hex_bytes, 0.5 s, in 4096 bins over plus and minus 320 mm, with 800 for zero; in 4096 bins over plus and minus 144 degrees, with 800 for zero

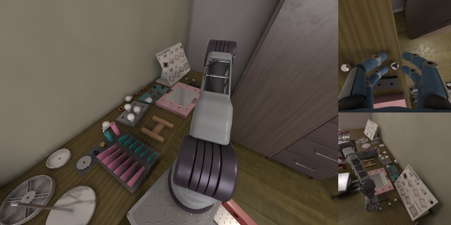R 351 522 884, 16 97 18, 73 0 -68, 32, tips 18 -24 147, 18 24 146, -18 24 147, -18 -24 147. Base. Camera 571, 0 72 70, 100 0 0

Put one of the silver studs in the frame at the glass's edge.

7EC7FF8537FA8057FFBD4800800800800800800800800800800800800800800800
